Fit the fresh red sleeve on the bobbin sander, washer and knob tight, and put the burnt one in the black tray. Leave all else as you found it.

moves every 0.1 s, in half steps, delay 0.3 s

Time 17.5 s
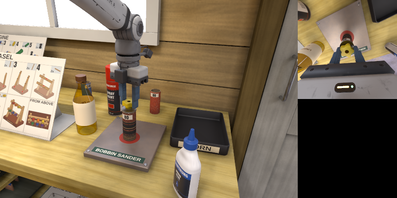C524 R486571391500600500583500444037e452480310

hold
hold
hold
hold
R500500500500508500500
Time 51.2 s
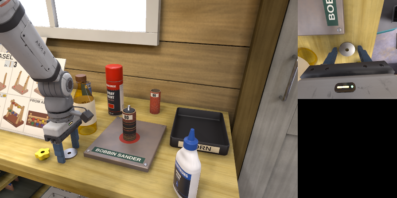C524 R440606372500600500476500403062e436478310

R500398500
R506394501
R513394505
R531402512
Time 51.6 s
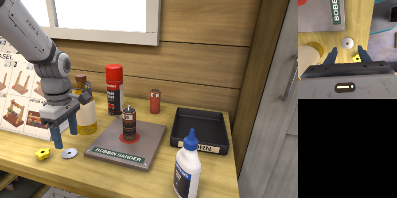C524 R440591372500600500476500403062e435474301

R552414522
R572432529500506500500
R587450536500512500500
R587472536500532500500
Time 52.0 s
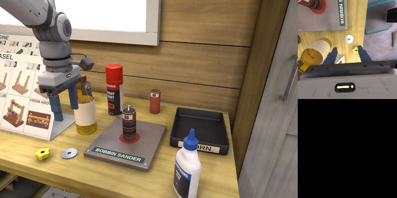C524 R444569374500600500476500403062e435471290

R582490535500562500500
R570504529499584498500
R558514523500594497500
R548520520502598499500
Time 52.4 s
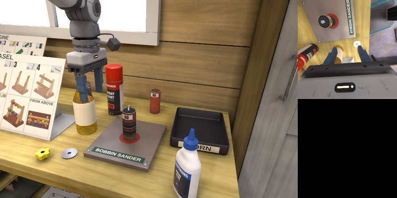C524 R462559381500600500459500409062e440472294

R544520518502600499500
R544520518500600500500
R544520518500598500500
R542524517500590500500
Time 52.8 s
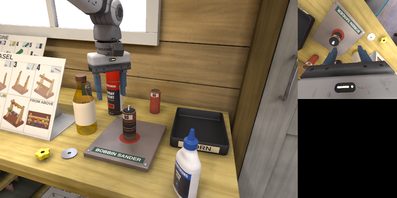C524 R474562386500600500410500457062e445475301

R534532513502574499500
R521544509502550499500
R510558503500524500500
R503566500
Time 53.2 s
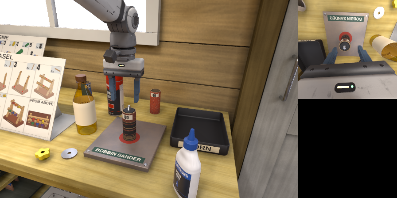C524 R483567390500600500403500524062e450479308

R500568500
R499558498
R499542498
R500524500
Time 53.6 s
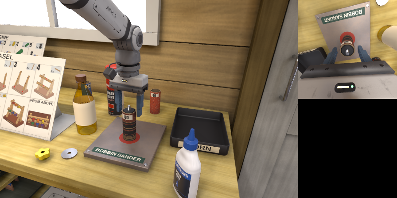C524 R486580391500600500408500540062e453482312

R500510500
hold
hold
hold
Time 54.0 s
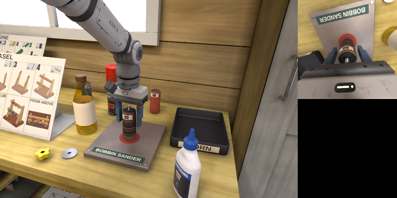C524 R486588391500600500408500539062e454484316

R500500500500500500496
hold
hold
R500500500500500500496
hold
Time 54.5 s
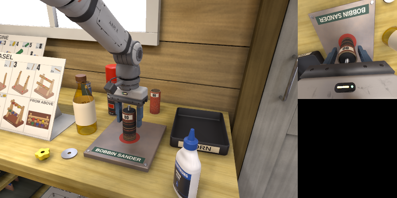C524 R485588391500600500408500539059e454484316

R500500500500500500496
hold
R500498500500500500496
hold
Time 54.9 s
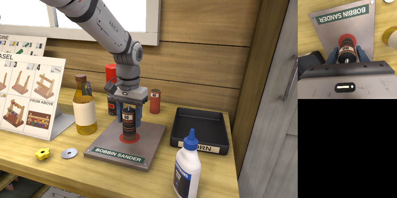C524 R485588391500600500408500539050e454484316

R500500500500500500496
hold
R500500500500500500496
hold
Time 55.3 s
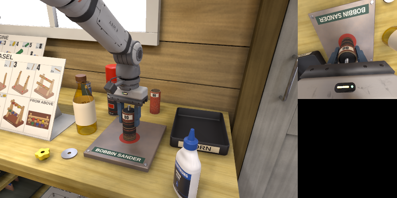C524 R485588391500600500408500539044e454484316

R500500500500500500496
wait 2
R500494500
R500484500
R500472500
R500462500
R500462500
R499460498
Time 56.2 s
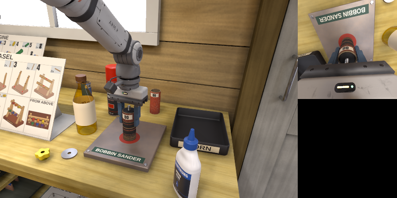C524 R485588391500600500408500539043e454484316

R499468498
R499480498
hold
hold
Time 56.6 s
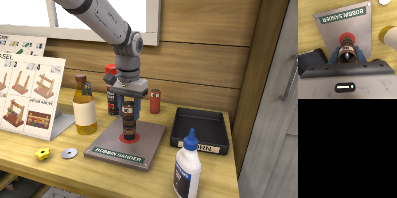C524 R485581391500600500408500539043e453482313

R500484500
R500470500
R500454500
R499444498
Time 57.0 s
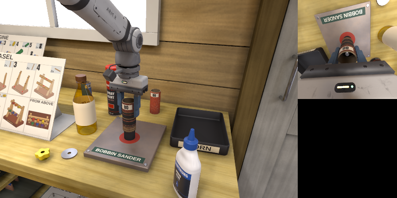C524 R485579391500600500408500539043e453482313

R499440498
R500440500
R500440500
R500440500
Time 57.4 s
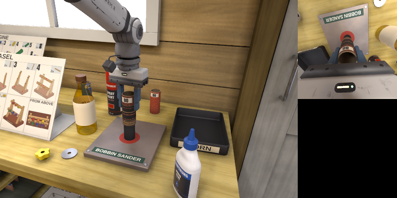C524 R485572391500600500408500539043e452480310

R504442499
R512452499500502500500
R537482503500504500500
R565498508499506498500
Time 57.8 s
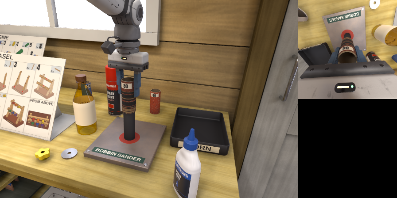C524 R486560391500600500408500539043e451479308

R589502511500508500500
R600500513500510500500
R604500512500510500500
R605502513499510498500
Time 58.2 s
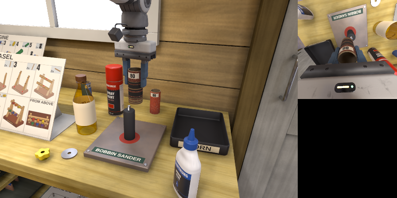C524 R493554392500600500409500541043e454480309

R605502513499510498500
R603506513502510499500
R597524512502510499500
R587544512500512500500
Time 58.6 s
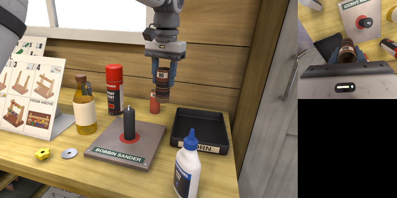C524 R515554395500600500412500548043e465488316

R563572509500512500500
R538592505502512499500
R517598500500512497500
R504598499499510498500
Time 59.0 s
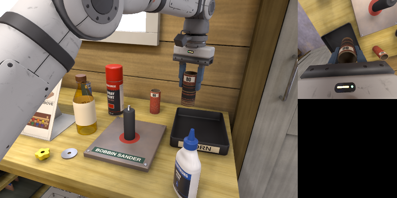C524 R536559397500600500416500555043e479501324

R498586501500506500500
R498566501500504500500
R499542498500504500500
R499526498
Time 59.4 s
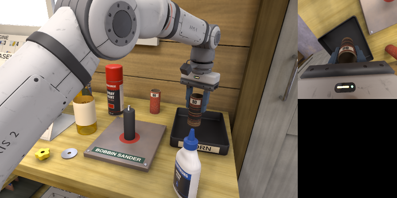C524 R541580398500600500421500562043e483507327

R500516500
R500512500
R500508500
hold
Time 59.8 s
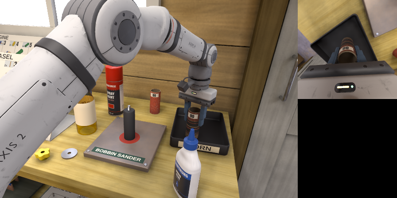C524 R541590398500600500423500564043e484509328

hold
R499504498500500500522
hold
hold
hold
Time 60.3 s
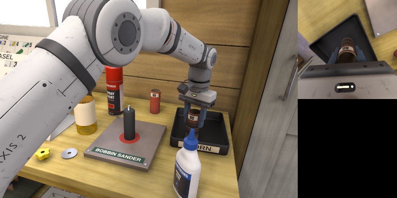C524 R541592398500600500423500564043e484509328

hold
hold
R500492500
R500480500
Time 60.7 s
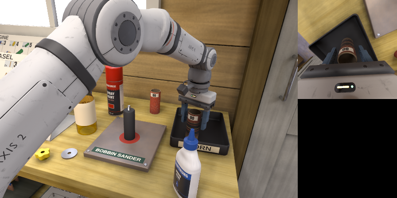C524 R541592398500600500423500564065e484509328

R500456500
R500430500
R498420504
R495428506502498499500
R483450524503496498500
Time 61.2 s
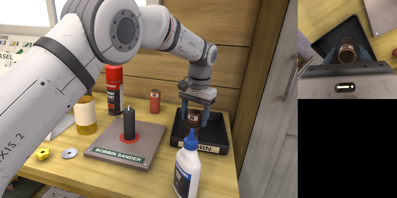C524 R541588398500600500423500564065e484508327

R469476549508492494500
R456496573511488492500
R445502585513484491500
R440504592515484490500
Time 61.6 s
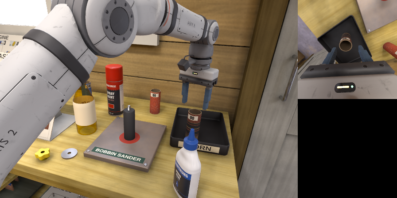C524 R539573400501600501422500563065e481505327

R438504596516484488500
R439502597517484490500
R441502596517484490500
R442502591517486493500
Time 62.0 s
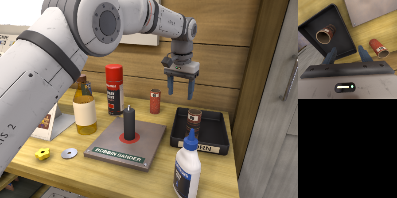C524 R528573418507599511416500554065e475507332

R444502584515486494500
R455502568513488494500
R472502547509492496500
R486498525506496498500
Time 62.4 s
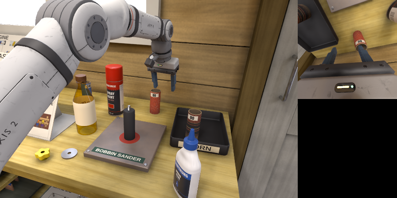C524 R515573438512596524410500544065e468511340

R494498509
hold
hold
hold
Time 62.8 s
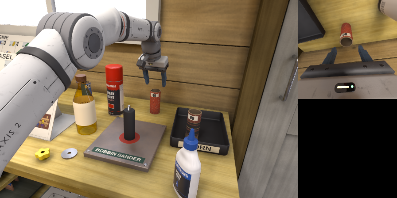C524 R508574449513594531408500539065e465516344

hold
R504510499
R509522499
R509540499
R504552499
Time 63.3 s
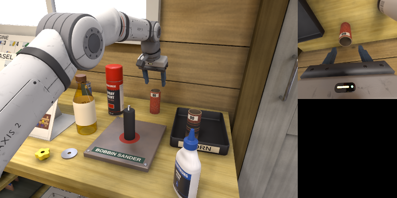C524 R508574449513594531408500538065e465516344

R500560500
R500558500
R500546500
R500532500
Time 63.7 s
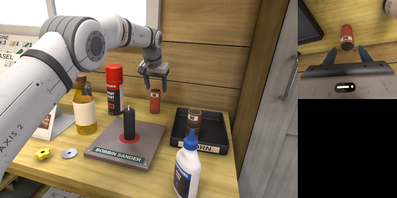C524 R509581449513594531408500538065e466517345

R500514500
hold
hold
hold
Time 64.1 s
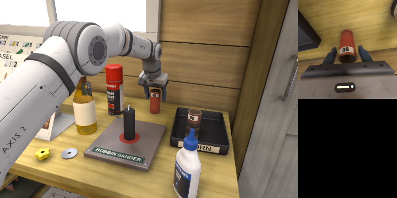C524 R509592449513594531408500539065e467520346

hold
R500500500500500500497
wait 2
R499498498500500500497
R500498497500500500497
hold
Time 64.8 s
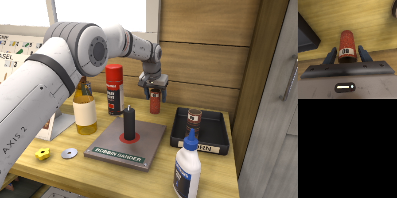C524 R509592449513594531408500539062e467520346

R500500500500500500497
hold
R500500500500500500497
hold
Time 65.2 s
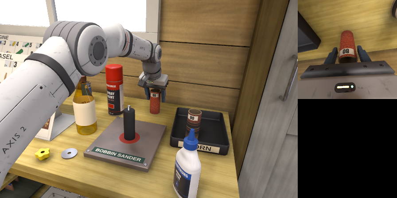C524 R509592449513594531408500539056e467519346

R500500500500500500497
hold
R500498500500500500497
hold
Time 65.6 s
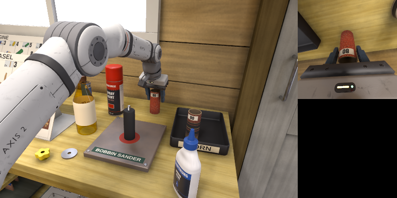C524 R509592449513594531408500539050e467520346

R499500498500500500497
R499500498
R500500500500500500497
hold
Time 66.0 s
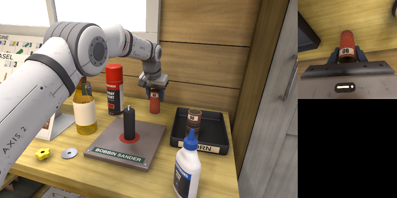C524 R509592449513594531408500539045e467520346

R500498500500500500497
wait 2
R500500500500500500497
R502494499
R502482499
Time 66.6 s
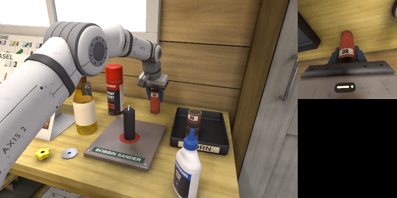C524 R509592449513594531408500539044e467520346

R500460500
R500438500
R499422498
R499414498
R500412500
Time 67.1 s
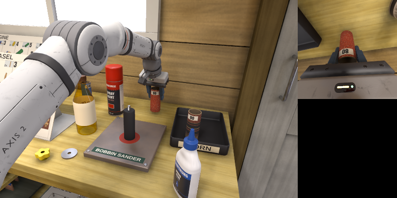C524 R509588449513594531408500539044e467519346

R500412500
R496418491
R491424477
R482440457
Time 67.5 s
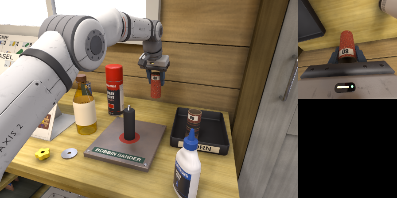C524 R509570449513594531408500538044e466517345

R473466431
R465484412
R460494403
R459500404
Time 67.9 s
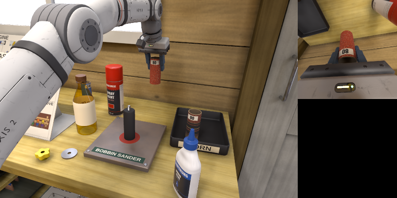C524 R507555444513594531408500538044e464510340

R460502403
R459502401
R459506401
R460508406
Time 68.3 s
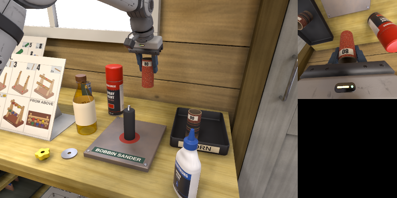C524 R499553425514594532408500539044e456488321

R464510415
R472508429
R481506452
R489504474
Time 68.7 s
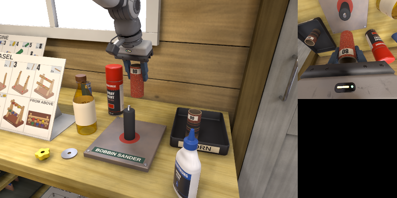C524 R491554404514594532408500539044e448476302

hold
hold
R500500500
hold
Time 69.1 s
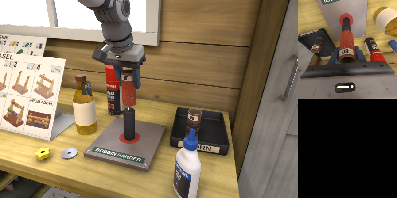C524 R486556393513594532408500539044e444472293

R500504500
R501514502
R501522502
R500526500
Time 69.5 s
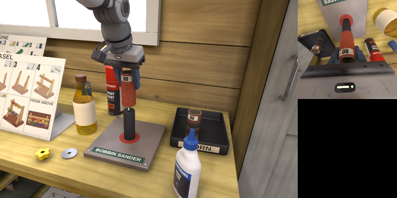C524 R486556393513594531408500539044e444472293

R500526500
R500530500
R500536500
R500548500
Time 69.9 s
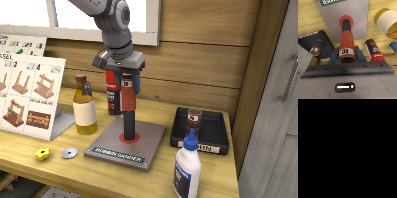C524 R486561393513594531408500539044e445473294

R501558502
R501560502
R501560502
R501560502
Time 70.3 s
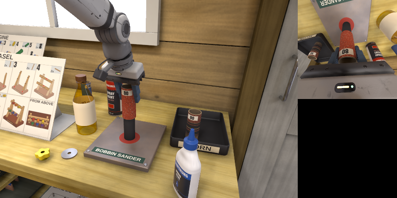C524 R486569393513594531408500539044e446474297

R501558502
R501554502
R501546502
R501540502
